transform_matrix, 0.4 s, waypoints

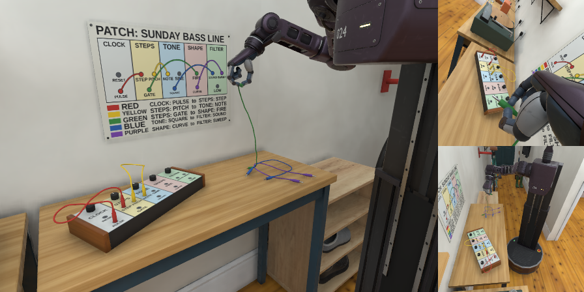R 243 -363 338, -1 6 -100, 99 17 0, 0, tips 16 29 91, 16 46 92, 6 38 53, -9 36 47, -18 35 43. Base. Camera 365 401 378, -7 -96 -28, -100 8 -2
matrix: -0.168 0.986 -0.011 0.243 0.984 0.168 0.060 -0.363 0.060 -0.001 -0.998 0.338; gripper: 0.000; thumb: 0.016 0.029 0.091; index: 0.016 0.046 0.092; middle: 0.006 0.038 0.053; ring: -0.009 0.036 0.047; little: -0.018 0.035 0.043
base: 0.000 0.000 0.000

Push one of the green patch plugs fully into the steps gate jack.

matrix: -0.180 0.984 -0.012 0.245 0.982 0.181 0.056 -0.361 0.058 -0.002 -0.998 0.340; thumb: 0.017 0.035 0.088; index: 0.017 0.040 0.089; middle: 0.006 0.037 0.053
